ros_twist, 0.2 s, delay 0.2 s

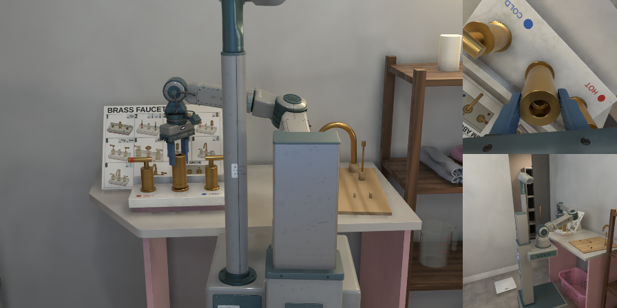R 436 371 149, 0 0 -100, -82 57 0, 45. Base. Camera -1300 52 706, 95 8 -29, 8 -100 -2

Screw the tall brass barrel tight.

twist: {linear: {x: 0.000, y: 0.000, z: 0.000}, angular: {x: 0.00, y: 0.00, z: -2.06}}
gripper: {position: 0.035}
cmd_vel: {linear: {x: 0.000, y: 0.000}, angular: {z: 0.00}}
